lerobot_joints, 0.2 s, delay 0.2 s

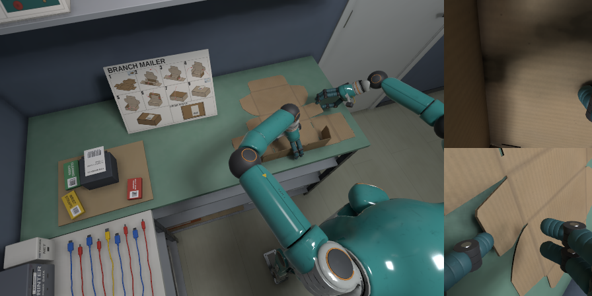R joints 68 53 -60 61 120 -57 -62, 622 -191 58, 25 66 -71, 26 66 71, 42, tips 0 -31 145, 12 28 147, -12 28 146. L joints 89 39 -86 82 106 -65 -123, 476 20 27, -10 -28 -95, 99 0 -11, 111, tips 0 65 147, 12 -64 147, -12 -62 148. Torso joints 486. Base. Camera 93 478 959, 43 -15 -89, -30 -95 1
{"right_j1.pos": 68.4, "right_j2.pos": 52.8, "right_j3.pos": -60.2, "right_j4.pos": 61.5, "right_j5.pos": 119.7, "right_j6.pos": -56.6, "right_j7.pos": -62.0, "right_grip.pos": 33, "right_thumb_x.pos": 0.0, "right_thumb_y.pos": -30.8, "right_thumb_z.pos": 145.4, "right_index_x.pos": 11.5, "right_index_y.pos": 28.0, "right_index_z.pos": 146.7, "right_middle_x.pos": -11.5, "right_middle_y.pos": 27.6, "right_middle_z.pos": 146.2, "left_j1.pos": 89.3, "left_j2.pos": 38.5, "left_j3.pos": -85.7, "left_j4.pos": 81.6, "left_j5.pos": 105.6, "left_j6.pos": -64.8, "left_j7.pos": -123.0, "left_grip.pos": 88, "left_thumb_x.pos": 0.0, "left_thumb_y.pos": 64.6, "left_thumb_z.pos": 146.7, "left_index_x.pos": 11.5, "left_index_y.pos": -64.2, "left_index_z.pos": 146.8, "left_middle_x.pos": -11.5, "left_middle_y.pos": -61.8, "left_middle_z.pos": 147.8, "t1.pos": 486.1, "forward.pos": 0.0, "left.pos": 0.0, "turn_left.pos": 0.0}

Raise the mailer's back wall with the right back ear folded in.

{"right_j1.pos": 72.2, "right_j2.pos": 51.4, "right_j3.pos": -61.5, "right_j4.pos": 57.0, "right_j5.pos": 117.9, "right_j6.pos": -62.8, "right_j7.pos": -63.2, "right_grip.pos": 30, "right_thumb_x.pos": 0.0, "right_thumb_y.pos": -27.0, "right_thumb_z.pos": 145.4, "right_index_x.pos": 11.5, "right_index_y.pos": 27.7, "right_index_z.pos": 146.6, "right_middle_x.pos": -11.5, "right_middle_y.pos": 27.6, "right_middle_z.pos": 146.1, "left_j1.pos": 88.6, "left_j2.pos": 37.5, "left_j3.pos": -85.7, "left_j4.pos": 79.8, "left_j5.pos": 106.5, "left_j6.pos": -65.6, "left_j7.pos": -124.5, "left_grip.pos": 85, "left_thumb_x.pos": 0.0, "left_thumb_y.pos": 62.8, "left_thumb_z.pos": 147.3, "left_index_x.pos": 11.5, "left_index_y.pos": -61.2, "left_index_z.pos": 147.6, "left_middle_x.pos": -11.5, "left_middle_y.pos": -61.7, "left_middle_z.pos": 147.8, "t1.pos": 485.3, "forward.pos": 0.0, "left.pos": 0.0, "turn_left.pos": 0.0}
